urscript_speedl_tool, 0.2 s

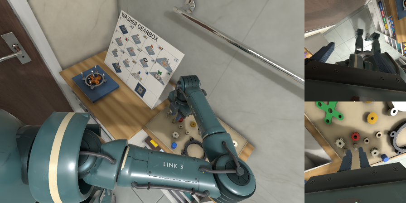R 153 615 359, 0 100 0, 53 0 -85, 20. L -593 226 286, 0 100 0, 100 0 2, 110. Base. Camera 679, 6 82 57, 100 -8 0

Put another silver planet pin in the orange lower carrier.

speedl(in_tool([0.000, 0.000, 0.050, -0.03, 0.03, -0.04]), a=5) # right
rq_move(208) # right
speedl(in_tool([0.000, 0.000, 0.000, 0.00, 0.00, 0.00]), a=5) # left
rq_move(0) # left
set_base([0.000, 0.000, 0.00])
